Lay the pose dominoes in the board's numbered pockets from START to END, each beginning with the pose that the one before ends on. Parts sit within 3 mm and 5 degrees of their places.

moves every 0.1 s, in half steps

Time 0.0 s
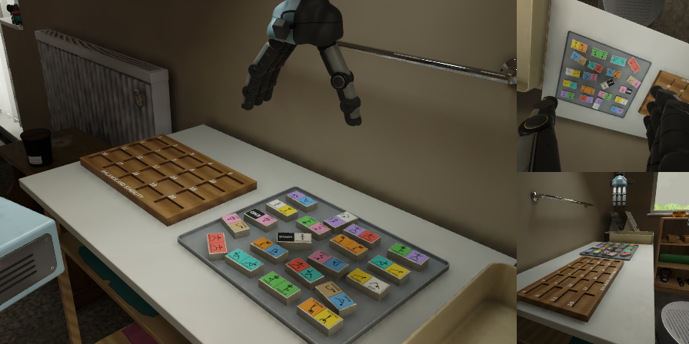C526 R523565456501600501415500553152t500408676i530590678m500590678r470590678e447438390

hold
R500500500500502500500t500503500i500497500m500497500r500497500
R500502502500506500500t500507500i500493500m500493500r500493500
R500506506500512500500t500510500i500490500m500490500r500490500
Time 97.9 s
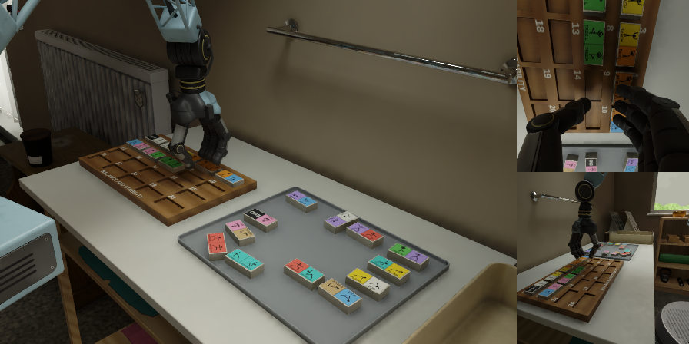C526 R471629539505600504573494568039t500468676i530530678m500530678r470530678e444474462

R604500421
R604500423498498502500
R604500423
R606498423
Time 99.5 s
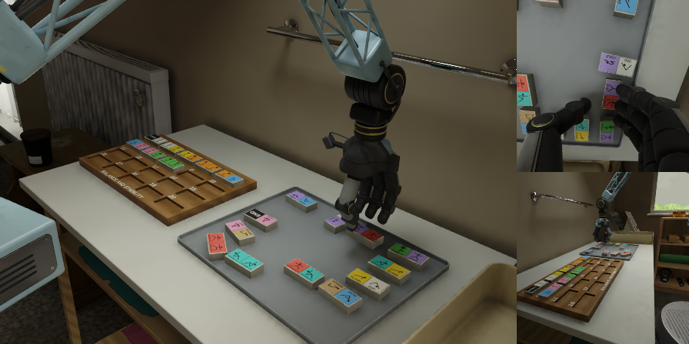C526 R561631471503600502571496570039t500468676i530530678m500530678r470531678e493481418

R591518432
R577518444
R552516462
R531514477500500498500
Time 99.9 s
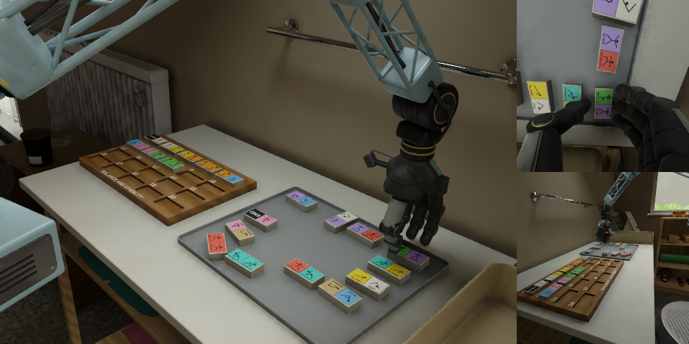C526 R577635459502600502570497571039t500468676i530530678m500530678r470531678e502489410

R517506489
R506502496
hold
hold
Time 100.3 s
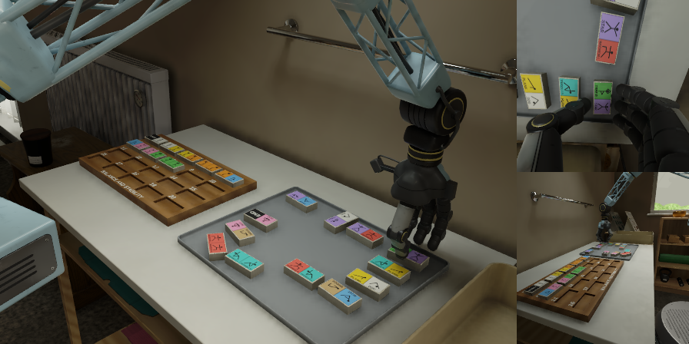C526 R580636457503600502570496571039t500468676i530530678m500530678r470531678e503490410

R498500500
hold
hold
R500508500
R500516500
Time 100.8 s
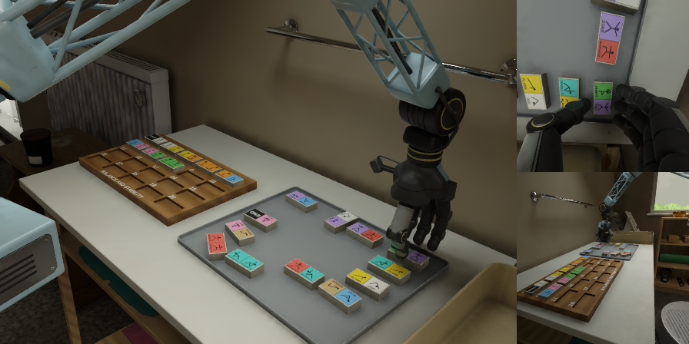C526 R579636457503600502570496571039t500468676i530530678m500530678r470531678e503490410

R498522500
R498522500
R500516500
R502508500
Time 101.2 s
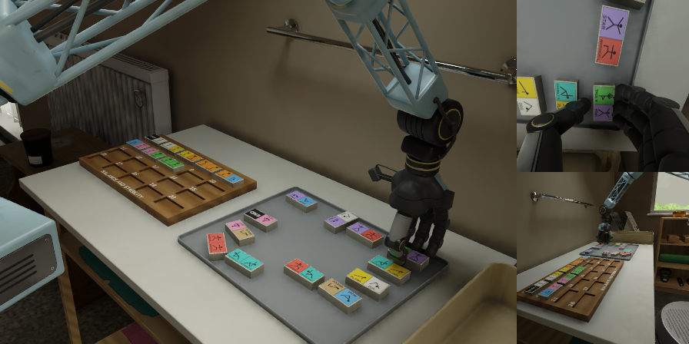C526 R579641457503600502570496571039t500468676i530530678m500530678r470531678e505493411

R500504500
hold
hold
hold
Rt500502500i500496499m500498500r500497500
